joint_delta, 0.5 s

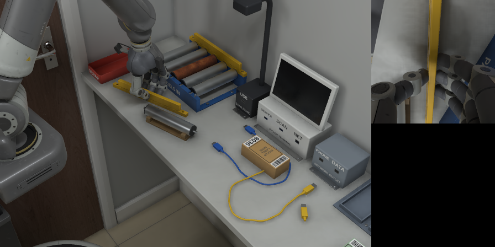R joints 27 23 33 124 -31 39 -2, 520 21 37, 9 2 -100, 97 21 9, 6, tips 0 -18 173, 30 12 177, 0 12 177, -30 12 177. Torso joints 746. Camera -242 -946 978, 52 54 -66, 72 -70 -2

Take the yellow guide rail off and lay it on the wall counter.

R499500500500500499501519t500489501i500512500m500512500r500512500
